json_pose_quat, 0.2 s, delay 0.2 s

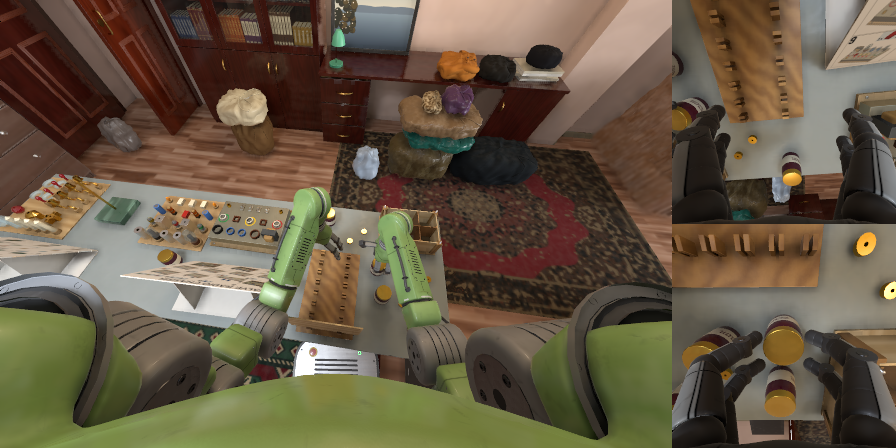R 421 -158 87, 0 0 -100, 99 -10 0, 46, tips 19 -31 147, 18 31 146, -18 31 146, -18 -31 147. L 437 66 167, 0 0 -100, 25 97 0, 126, tips 18 74 147, 18 -74 147, -18 -74 147, -18 74 147. Base. Camera 101 1 870, 52 1 -85, 2 -100 0
{"right": {"position": [0.421, -0.158, 0.087], "rotation": [0.000, -0.743, -0.669, 0.002], "gripper": 0.046, "thumb": [0.019, -0.031, 0.147], "index": [0.018, 0.031, 0.146], "middle": [-0.018, 0.031, 0.146], "ring": [-0.018, -0.031, 0.147]}, "left": {"position": [0.437, 0.066, 0.167], "rotation": [0.001, 0.125, 0.992, 0.000], "gripper": 0.126, "thumb": [0.018, 0.074, 0.147], "index": [0.018, -0.074, 0.147], "middle": [-0.018, -0.074, 0.147], "ring": [-0.018, 0.074, 0.147]}, "base": [0.000, 0.000, 0.000]}

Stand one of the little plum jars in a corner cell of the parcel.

{"right": {"position": [0.421, -0.158, 0.097], "gripper": 0.047, "thumb": [0.018, -0.031, 0.147]}}
